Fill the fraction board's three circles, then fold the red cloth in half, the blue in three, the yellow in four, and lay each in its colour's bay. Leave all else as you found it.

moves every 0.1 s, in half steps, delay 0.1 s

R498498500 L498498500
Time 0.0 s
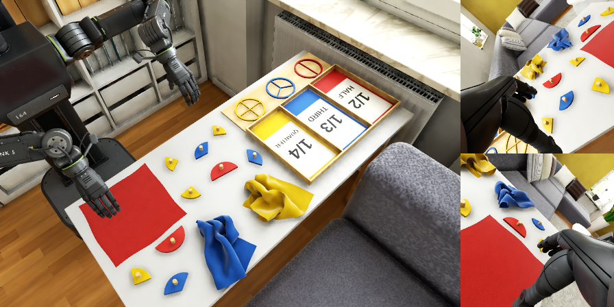C555 R407699353500600500568500427081t513490603i518589604m503590605r489590602l476588586e320639346 L454685437500600500432500573080t513510603i518411604m503410605r489410602l476412586e426657527

hold
Li501500500r500509501l500502501
Lm501500500r500536496l502520506
Li502500500m502500500r502553473l505545497
Lr502542457l506551473
Lr502518463l503530461
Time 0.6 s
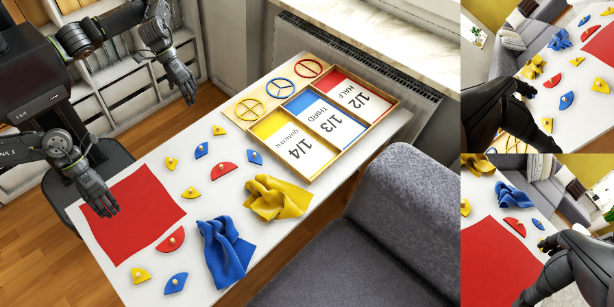C555 R407699353500600500568500427081t513490603i518589604m503590605r489590602l476588586e320639346 L454685437500600500432500573080t513510603i519411604m504410605r489449595l479436591e426657527

Ll502509470
Ll500500489
Li500501500r500500496l500500496
L502502500t500494501i500509501m500506500
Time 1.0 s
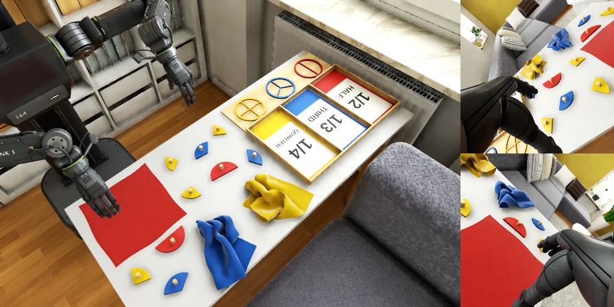C555 R407699353500600500568500427081t513490603i518589604m503590605r489590602l476588586e320639346 L454685437500600500432500573080t513511603i520411604m505410605r491467558l482468553e426657527

L508508501t500489501i500514501m500512500
L522522500t500488501i500513500m500512500
L539536499t500488500i500512500m500512500
L555552498t500488500i500506500m500512500
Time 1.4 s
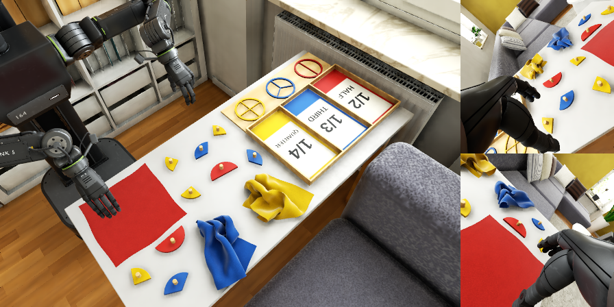C555 R407699353500600500568500427081t513490603i518589604m503590605r489590602l476588586e320639346 L454686437500600500432500573068t513502604i520423605m505419605r491467556l482468551e426658527

L567562500t500494500i500505500m500510500
L573568499t500495500i500504500m500505500
L577570500t500499500i500501500m500501500e513502482
L575570499t500491499i500504500m500503499r500499499l501499499e516504477
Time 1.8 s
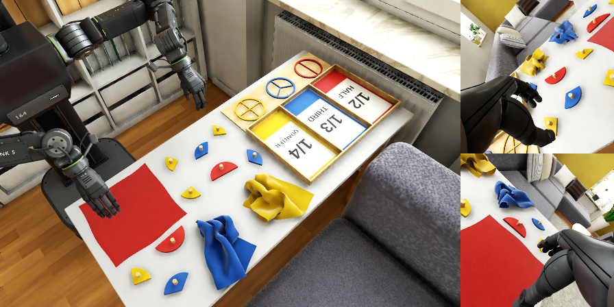C555 R407699353500600500568500427081t513490603i518589604m503590605r489590602l476588586e320639346 L463693437499600500432499573046t513491605i520432605m505433605r491467555l482468551e427658526

L571568499t500498500i500501500m500501500r500499500e516508477
L561556499t500495500i500503500m500503500
L545542500t500502500i500499500m500499500
L528526501t500501500i500499500m500499500
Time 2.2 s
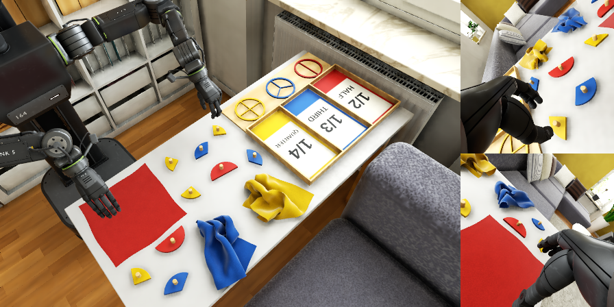C555 R407699353500600500568500427081t513490603i518589604m503590605r489590602l476588586e320639346 L476705437499600500432499573038t513486604i520435605m505435605r492466555l482467550e429659522

L514514500i500499500m500499500
hold
hold
L498498500500500498500
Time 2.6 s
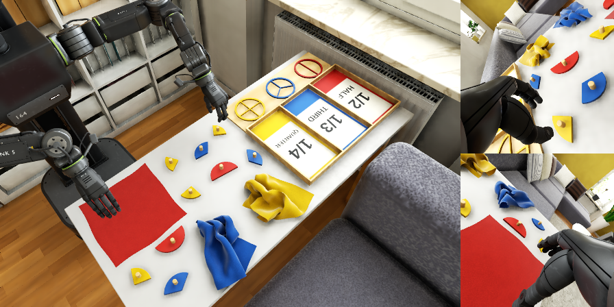C555 R407699353500600500568500427081t513490603i518589604m503590605r489590602l476588586e320639346 L480709437499600500432500573039t513486604i520435605m505435605r492466555l482467550e430659521

hold
hold
L498498500t500499500
L498506500t500495500i500505500m500505500
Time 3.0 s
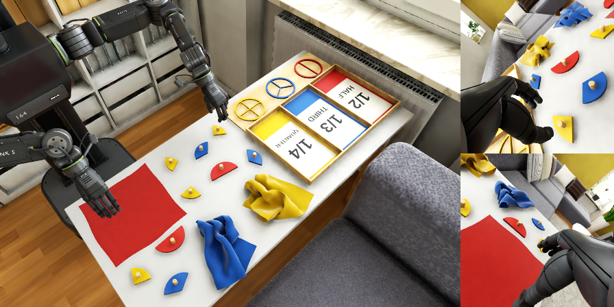C555 R407699353500600500568500427081t513490603i518589604m503590605r489590602l476588586e320639346 L480709437500600500432500573039t513486604i520435605m505435605r492466555l482467550e430659521

L498518500
L498536500t500499500i500501500m500500501
L498552498t500493499i500503499m500503499r500500499
L500562498t500499500i500501500m500502500r500501500
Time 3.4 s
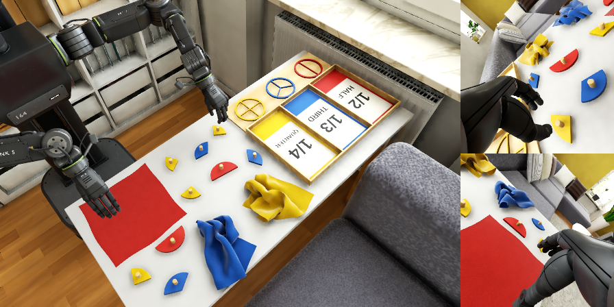C555 R407699353500600500568500427081t513490603i518589604m503590605r489590602l476588586e320639346 L480712436500600500432500573032t513483604i520438605m505438606r492466555l482467550e430659521

L500564498t500496499i500503500m500503499
L500558500t500502500i500500501m500500501
L498548500498500500500
L496536499i500499500
